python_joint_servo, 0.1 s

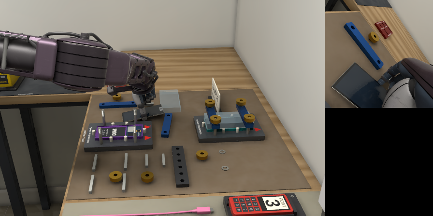R joints 85 42 -110 92 100 -30 -36, 527 -87 14, 14 -2 -99, 27 96 2, 34, tips 13 7 105, 13 70 106, 5 36 60, -8 33 54, -18 33 49. Torso joints 618. Base. Camera 190 -968 537, 36 80 -48, 91 -42 -2
arm.servo_j([1.480, 0.731, -1.912, 1.603, 1.744, -0.523, -0.624])
arm.gripper.move(0.034)
arm.move_thumb(0.013, 0.007, 0.105)
arm.move_index(0.013, 0.070, 0.106)
arm.move_middle(0.005, 0.036, 0.060)
arm.move_ring(-0.008, 0.033, 0.054)
arm.move_little(-0.018, 0.033, 0.049)
torso.move(0.618)
base.move(0.000, 0.000, 0.000)

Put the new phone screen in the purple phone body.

arm.servo_j([1.483, 0.732, -1.911, 1.606, 1.744, -0.526, -0.621])
arm.gripper.move(0.019)
arm.move_thumb(0.013, 0.015, 0.105)
arm.move_index(0.013, 0.063, 0.105)
arm.move_middle(0.005, 0.036, 0.058)
arm.move_ring(-0.008, 0.033, 0.052)
arm.move_little(-0.017, 0.033, 0.048)
